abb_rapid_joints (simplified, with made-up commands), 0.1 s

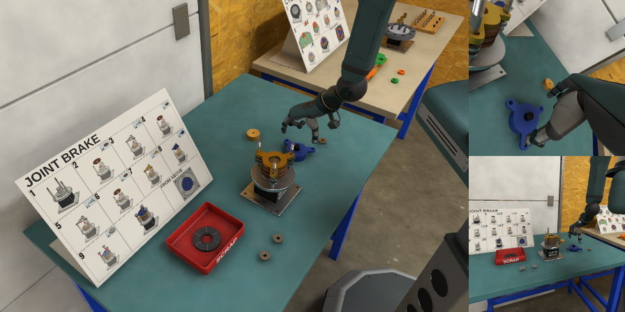R joints -50 58 120 -36 -8, 359 369 83, 8 -4 -100, 55 83 1, 56, tips 15 -1 124, 15 95 126, 6 44 74. Torso joints 811. Base. Camera -464 643 790, 73 -7 -69, -10 -100 0
MoveAbsJ [-49.8,58.0,119.7,-35.7,-8.5], v10, fine, tool0;
g_MoveTo 55.6;
Set_thumb [14.9,-1.1,124.4];
Set_index [14.7,95.3,125.5];
Set_middle [6.4,43.6,73.9];
Set_torso [811.4];
Set_base [0.0,0.0,0.0];

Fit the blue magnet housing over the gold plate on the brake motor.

MoveAbsJ [-49.5,61.5,117.6,-37.3,-8.7], v150, fine, tool0;
g_MoveTo 55.9;
Set_thumb [15.0,-1.1,124.4];
Set_index [14.6,95.3,125.5];
Set_middle [6.4,43.6,74.0];
